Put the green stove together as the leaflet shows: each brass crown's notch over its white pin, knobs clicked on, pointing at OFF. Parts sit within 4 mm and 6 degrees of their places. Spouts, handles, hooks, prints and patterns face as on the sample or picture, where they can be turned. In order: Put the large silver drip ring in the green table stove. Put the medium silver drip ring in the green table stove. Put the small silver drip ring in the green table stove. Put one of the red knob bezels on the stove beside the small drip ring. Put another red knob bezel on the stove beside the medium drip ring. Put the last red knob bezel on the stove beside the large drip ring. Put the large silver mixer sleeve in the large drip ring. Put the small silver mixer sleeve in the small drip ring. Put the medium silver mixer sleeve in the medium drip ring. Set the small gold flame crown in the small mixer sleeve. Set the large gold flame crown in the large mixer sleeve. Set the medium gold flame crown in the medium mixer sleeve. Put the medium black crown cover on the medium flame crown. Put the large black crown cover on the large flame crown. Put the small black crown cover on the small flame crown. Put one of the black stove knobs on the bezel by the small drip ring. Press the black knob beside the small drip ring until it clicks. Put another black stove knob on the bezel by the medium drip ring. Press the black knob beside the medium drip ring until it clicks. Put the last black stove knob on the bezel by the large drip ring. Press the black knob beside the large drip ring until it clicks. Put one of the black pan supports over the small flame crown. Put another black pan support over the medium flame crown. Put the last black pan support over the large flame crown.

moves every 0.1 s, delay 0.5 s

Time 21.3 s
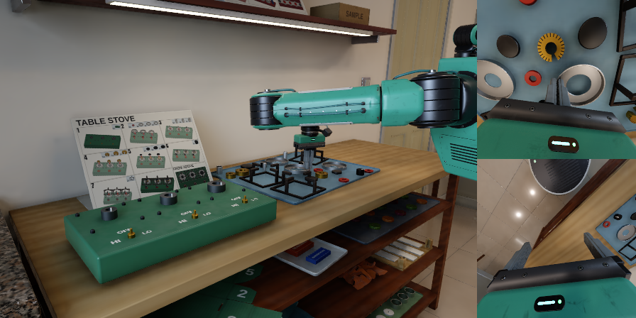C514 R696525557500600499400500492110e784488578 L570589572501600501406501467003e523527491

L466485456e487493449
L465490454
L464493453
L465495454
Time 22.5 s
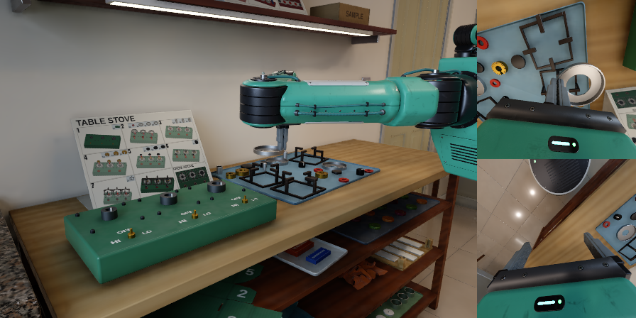C514 R696525557500600499400500492110e784488578 L537563530501600501406501467003e516517441

L465499453e517501462
L466501455500500500500e517502467
L466504457e516503470
L470507460
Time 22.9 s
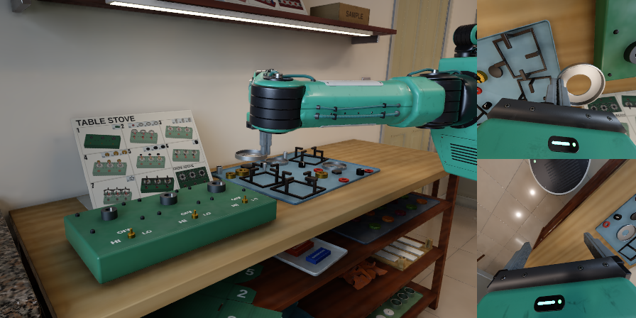C514 R696525557500600499400500492110e784488578 L522563511501600501406501467003e521516420

L479510471
L489511483
R502500500 L496507493
hold
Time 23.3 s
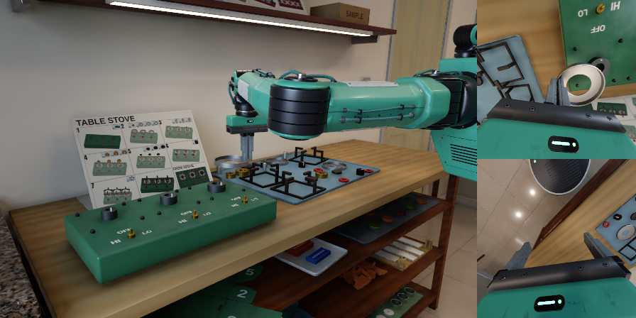C514 R696525557500600499400500492110e784488578 L507563492501600501406501467003e529516403

hold
hold
hold
hold
